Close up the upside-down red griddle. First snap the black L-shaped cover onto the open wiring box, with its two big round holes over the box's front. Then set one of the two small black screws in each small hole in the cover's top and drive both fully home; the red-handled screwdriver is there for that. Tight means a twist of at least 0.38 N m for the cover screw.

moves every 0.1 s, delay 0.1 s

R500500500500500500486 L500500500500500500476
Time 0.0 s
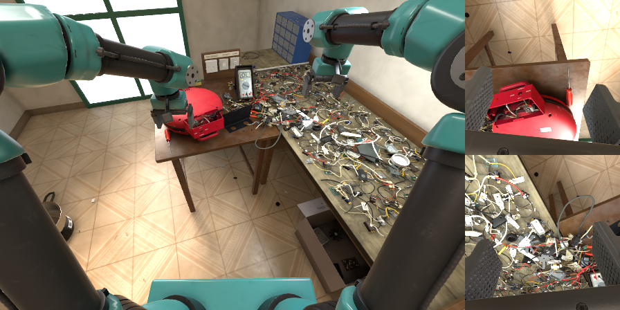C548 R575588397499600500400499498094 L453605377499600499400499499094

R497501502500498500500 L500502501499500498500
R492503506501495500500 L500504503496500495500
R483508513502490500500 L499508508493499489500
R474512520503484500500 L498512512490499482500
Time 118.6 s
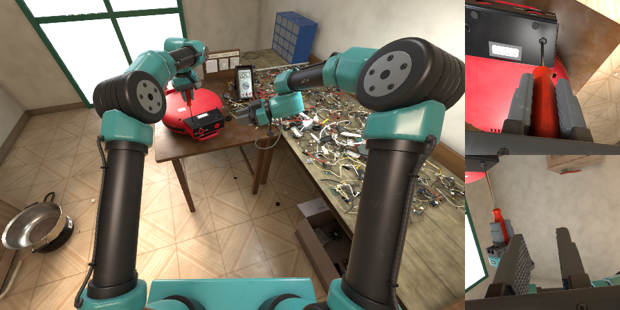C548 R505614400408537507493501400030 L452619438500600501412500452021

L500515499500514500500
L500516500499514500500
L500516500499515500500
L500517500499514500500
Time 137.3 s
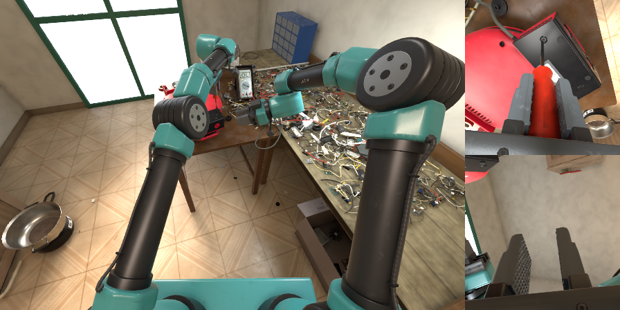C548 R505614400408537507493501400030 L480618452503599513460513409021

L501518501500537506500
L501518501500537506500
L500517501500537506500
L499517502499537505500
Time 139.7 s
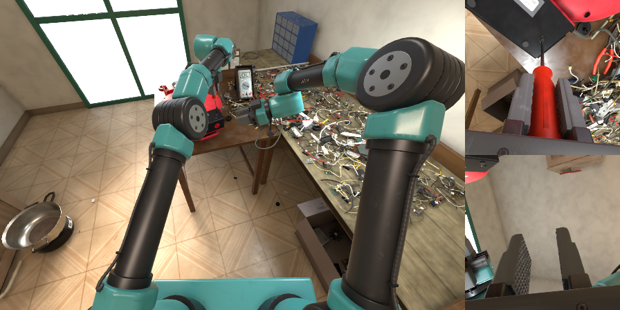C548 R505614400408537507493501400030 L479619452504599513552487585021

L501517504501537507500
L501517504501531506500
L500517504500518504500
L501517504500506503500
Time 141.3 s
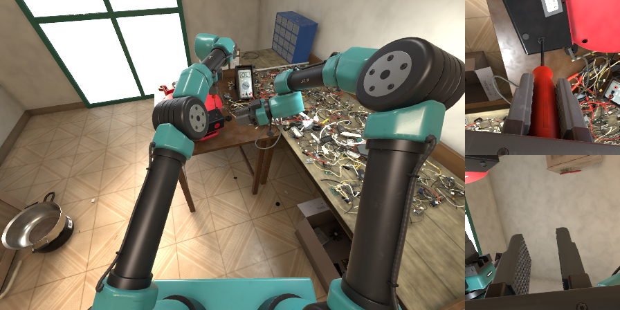C548 R505614400408537507493501400030 L478618451502599512485488598021

L500501498499449493500
L499499498499449493500
L501499500498449493500
L503500501498449494500
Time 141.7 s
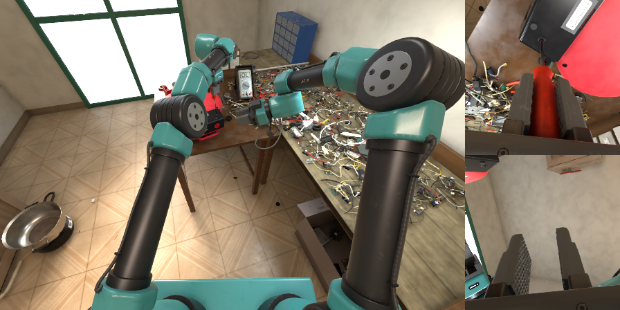C548 R505614400408537507493501400030 L479618451502599512420495560021

L502500499499448494500
L500500499499449493500
L500499499499450493500
L501500501498449493500
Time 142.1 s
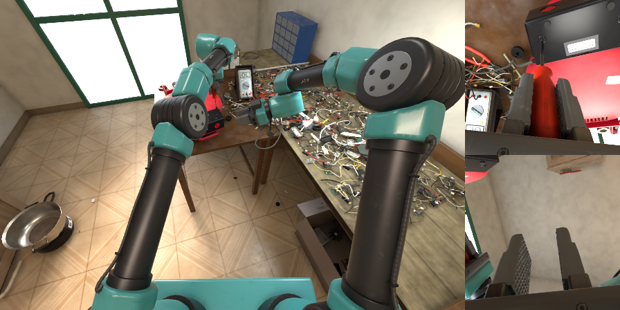C548 R505614400408537507493501400030 L479618451502599512401504486021

L503499501499449494500
L501501502498448494500
L500499500499449493500
L500501501499449493500
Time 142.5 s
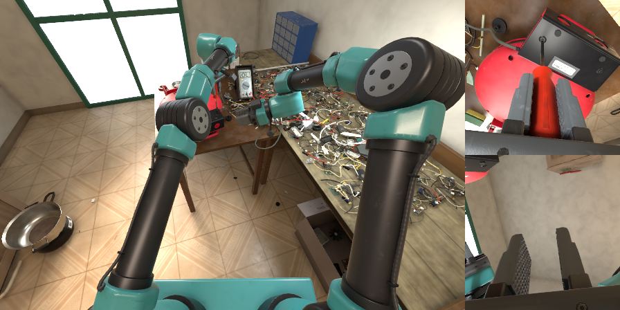C548 R505614400408537507493501400030 L480618451502599512440510421021

L499498501498449493500
L500502502498448493500
L500499501499447494500
L501499502498446494500
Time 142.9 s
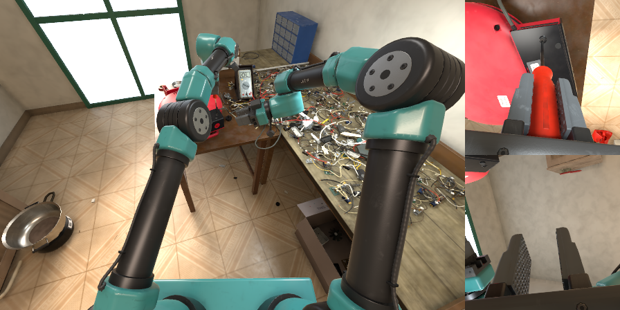C548 R505614400408537507493501400030 L480618452502599512515512402021

L500501502498450494500
L499509502499469496500
L500514502500489499500
L501514501500498500500
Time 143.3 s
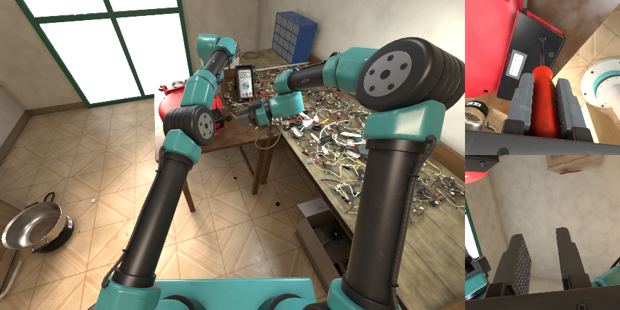C548 R505614400408537507493501400030 L480619452502599512567507426021

L501514502
hold
hold
L500514502500503500500
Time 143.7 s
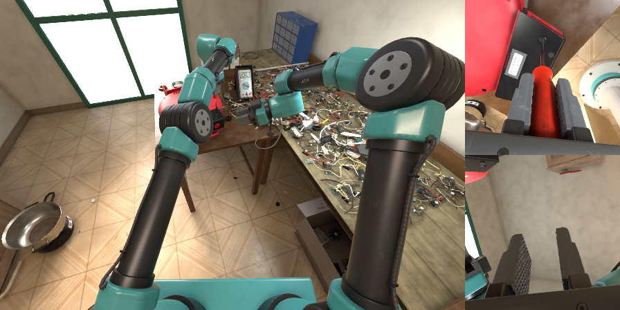C548 R505614400408537507493501400030 L480619452502599512568508427021

L500515502500516502500
L501516502500530504500
L501517501501535505500
L501518501501537505500
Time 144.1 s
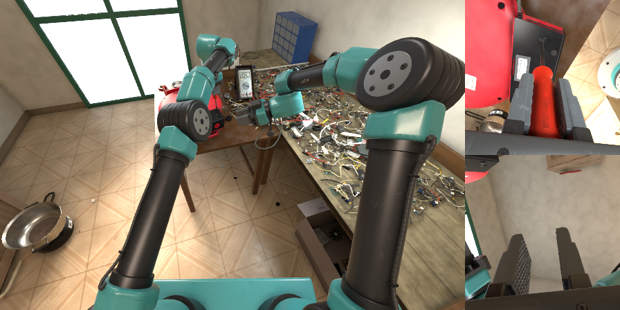C548 R505614400408537507493501400030 L480619452502599513544510411021

L501517502500537505500
L502518502500536506500
L502518502500537506500
L500517502500537505500
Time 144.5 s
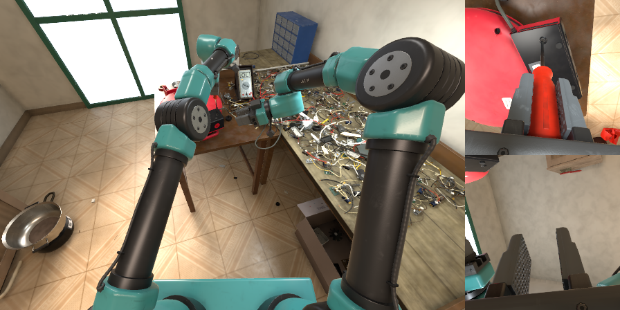C548 R505614400408537507493501400030 L480619452502599513491513401021

L500517502500537505500
L500517502500537505500
L500518501501537505500
L500518501501537505500
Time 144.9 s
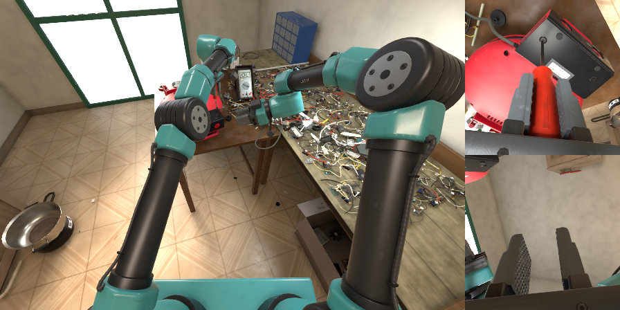C548 R505614400408537507493501400030 L480619452502599512441511420021

L500517502500537505500
L501518502500537506500
L499518502500537505500
L499518502500537505500
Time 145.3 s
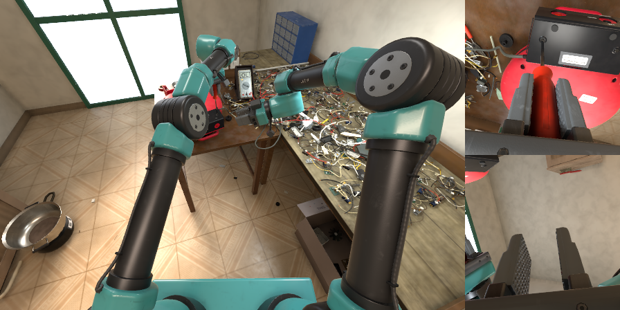C548 R505614400408537507493501400030 L480619451502599513407507463021

L499518502500537505500
L500518501501537506500
L500518501501537506500
L500517503500537506500
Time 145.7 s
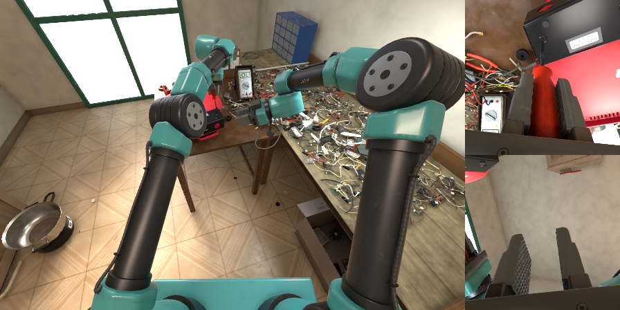C548 R505614400408537507493501400030 L479619451503599513401501516021

L500518503500537506500
L500518503500537506500
L500517503500537506500
L500517503500537506500
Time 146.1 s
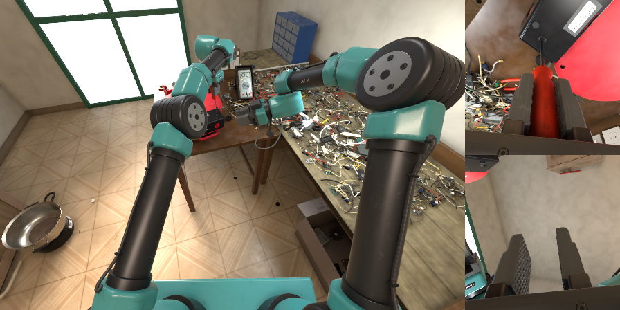C548 R505614400408537507493501400030 L479619451503599512424494565021

L499517502501537505500
L499517502501537505500
L500517504500537506500
L501518504500537507500
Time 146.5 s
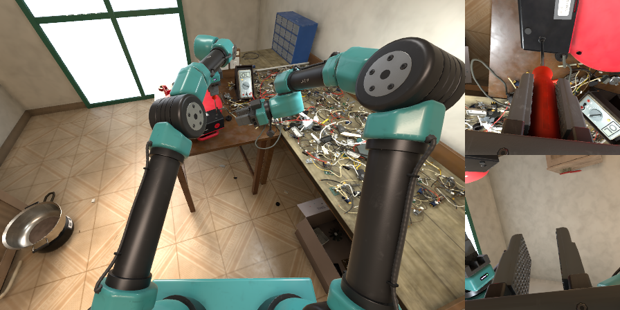C548 R505614400408537507493501400030 L478619451504599513469489594021

L500518503501536506500
L500517503501537506500
L500517503501537506500
L502517503501537507500
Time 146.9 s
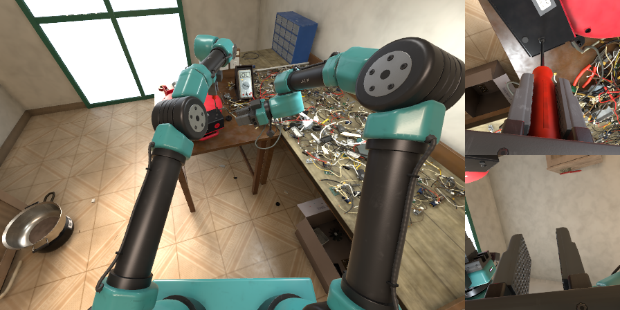C548 R505614400408537507493501400030 L478619452503599512523487596021

L501517503501537506500
L501517503501537506500
L501517505500537506500
L502517505500534506500
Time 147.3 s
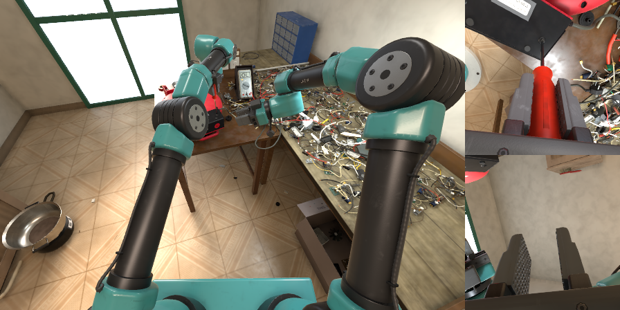C548 R505614400408537507493501400030 L479619452503599513570489570021

L501517503501522504500
hold
hold
hold
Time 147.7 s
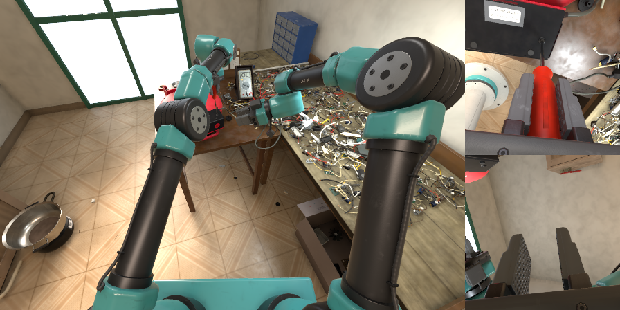C548 R505614400408537507493501400030 L479619452503599512586491550021

L500508502
L500499502499498501500
L501497500499480499500
L500498498499460496500
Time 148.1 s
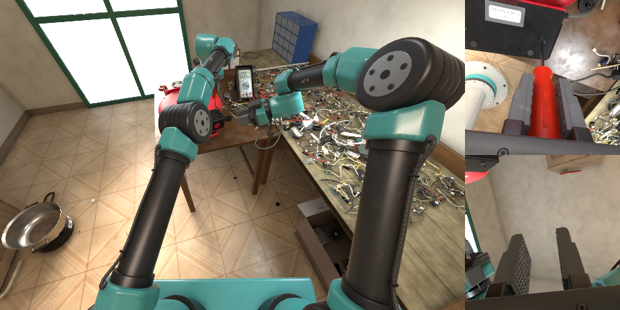C548 R505614400408537507493501400030 L479619452502599512583492555021

L499498499499451494500
L499500500498449493500
L500500498499449493500
L500500498499449494500
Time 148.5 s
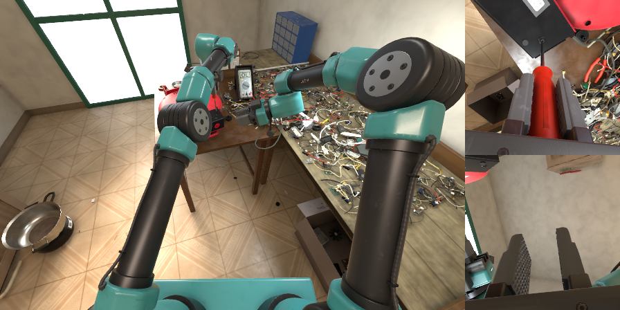C548 R505614400408537507493501400030 L479618452502599512524488596021

L500499497499449493500
L500501499498449493500
L499498499498449493500
L503501500498449494500
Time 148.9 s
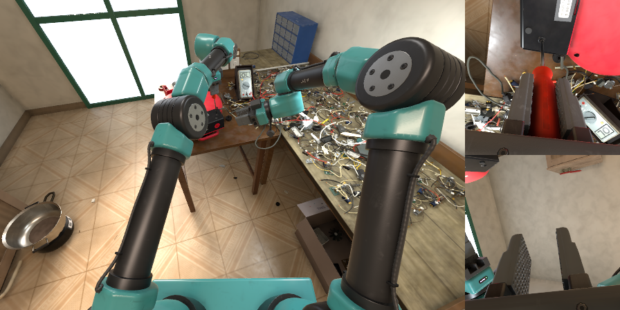C548 R505614400408537507493501400030 L478618451502599512449491585021

L502499498499449494500
L501501499498449493500
L500499499499449493500
L502501500499449494500
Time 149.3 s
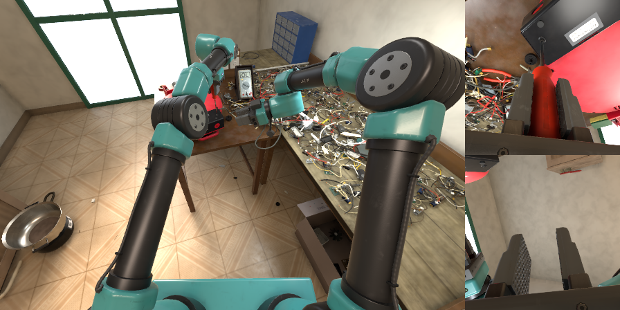C548 R505614400408537507493501400030 L479618451502599512403499525021

L502499500499449494500
L501500501498449493500
L501499501499449493500
L500500501499449493500
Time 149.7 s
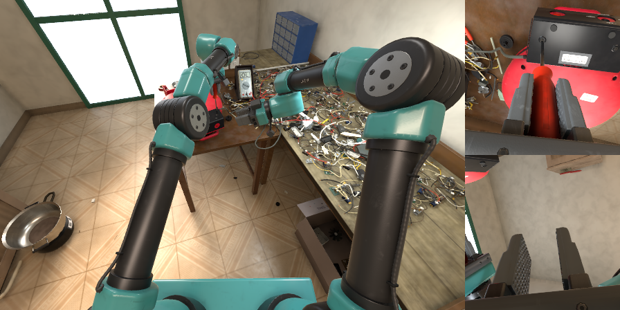C548 R505614400408537507493501400030 L480618451502599512414508450021

L500499500499449493500
L500500502498448493500
L501500502498447493500
L501501502498447494500
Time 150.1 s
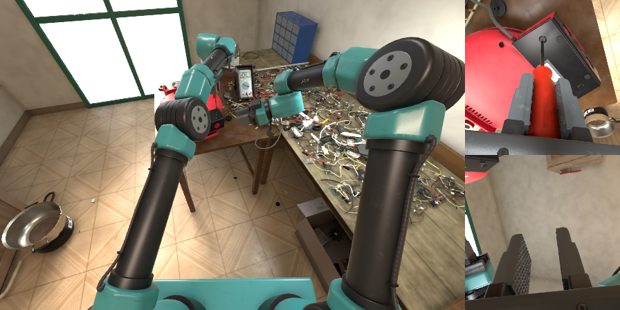C548 R505614400408537507493501400030 L480618451502599512475512404021

L500499501499447494500
L500501501499446493500
L498501501499452493500
L499509502499472496500
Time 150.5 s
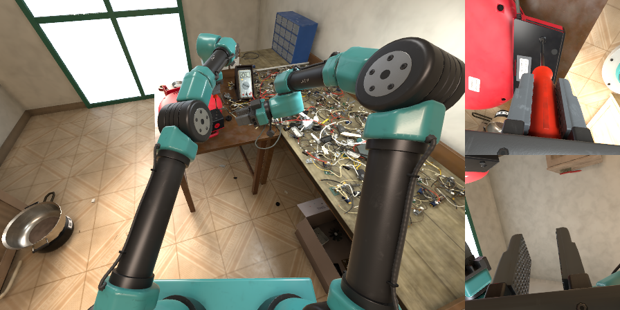C548 R505614400408537507493501400030 L480618452502599512553509416021

L500514501500491499500
L501514501
hold
hold
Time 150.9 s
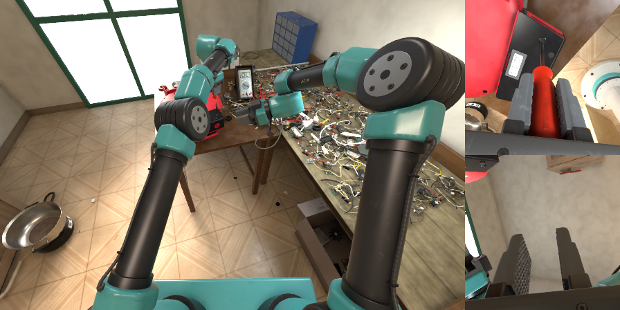C548 R505614400408537507493501400030 L480619452502599513566508426021

hold
L501515503499510502500
L502517502500524504500
L502518503500533505500
L501518502500537505500
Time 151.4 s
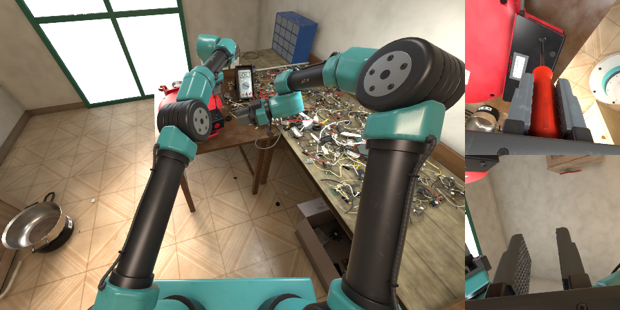C548 R505614400408537507493501400030 L480619452502599513553510416021

L501519502500538505500
L501519502500537505500
L501519502500537505500
L501519502500537505500
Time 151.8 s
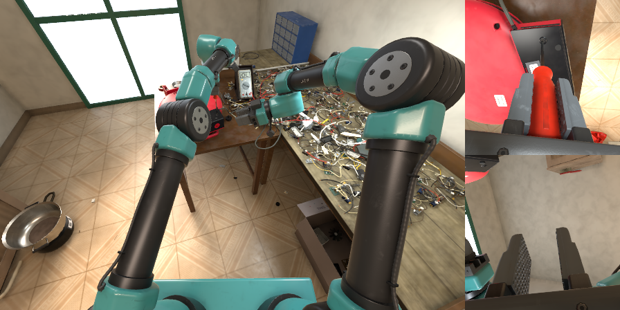C548 R505614400408537507493501400030 L480619452502599513502513401021

L500519502500537505500
L500519502500537505500
L500519502500537505500
L500519501501537505500
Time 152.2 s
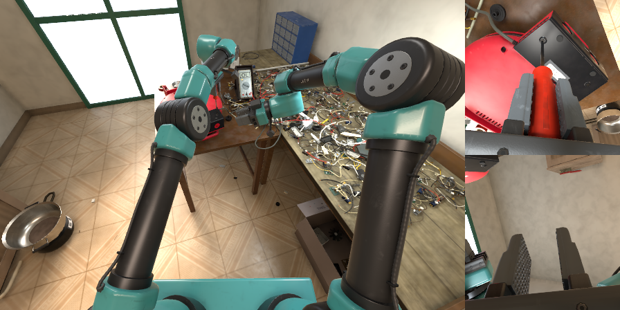C548 R505614400408537507493501400030 L480619452502599512449512415021

L500519501501537505500
L499519502500537505500
L499519502500537505500
L500519502500538506500
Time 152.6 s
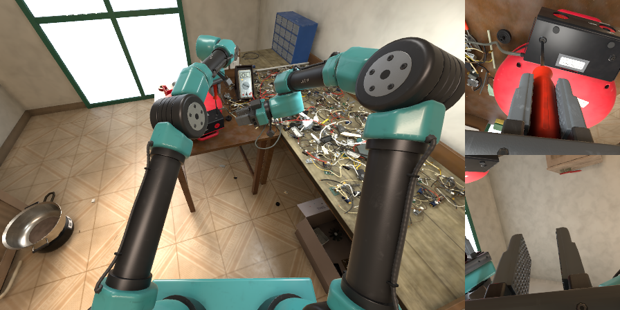C548 R505614400408537507493501400030 L480619451503599513412508453021

L500519503500537506500
L500519503500537506500
L499519502501537505500
L500519502501537506500
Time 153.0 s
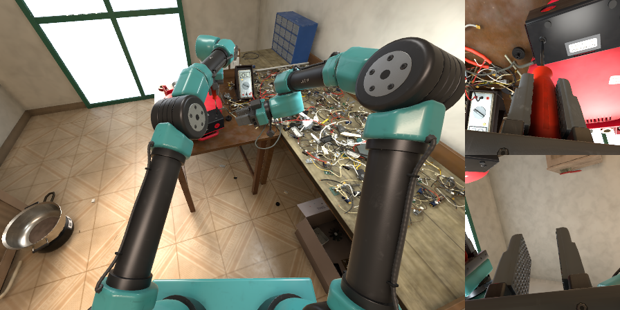C548 R505614400408537507493501400030 L479619451503599512400502505021

L500519503500537506500
L500519503500537506500
L499519504500538505500
L499519504500537505500
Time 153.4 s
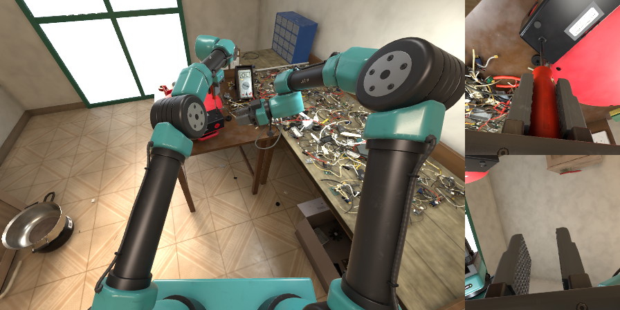C548 R505614400408537507493501400030 L479619451503599513417495556021

L500519502501537506500
L500519503501537506500
L500519503501537506500
L500519503501537506500
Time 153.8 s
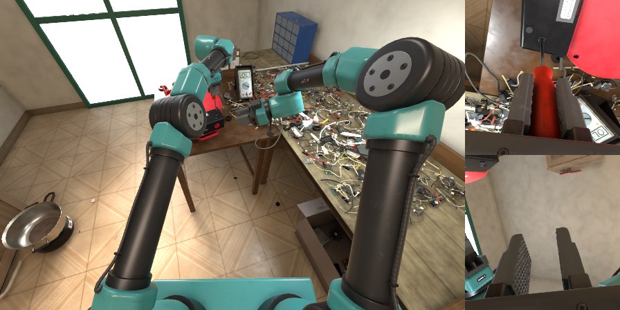C548 R505614400408537507493501400030 L478619451503599513459490591021

L500519503501537506500
L502519504500537507500
L502518504500537507500
L501519503501537506500
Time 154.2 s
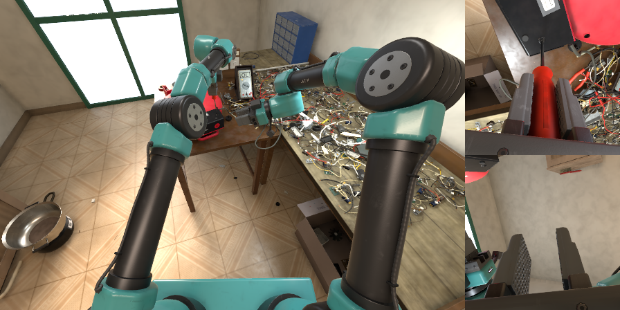C548 R505614400408537507493501400030 L478619452503599513512487598021

L500519503501537505500
L501518504500536506500
L502518505500537507500
L501519503501537506500
